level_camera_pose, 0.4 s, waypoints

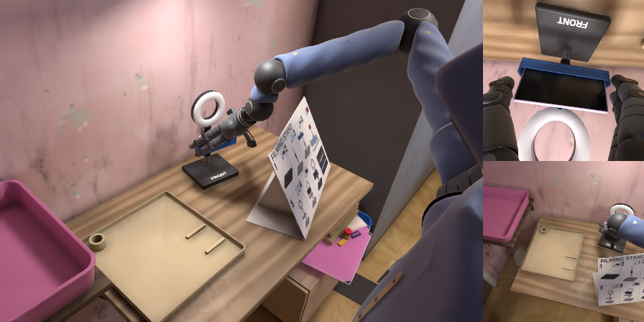R -23 679 1069, -42 74 52, -73 7 -68, 152, tips 0 -93 176, 15 88 179, -15 92 177. Base. Camera 851, 4 58 81, 100 -8 0
R494670517458574552427507432152t500500500i500500500m500500500 B500500500

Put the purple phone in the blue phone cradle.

R497667514458574552427507432152i500503500m500499501
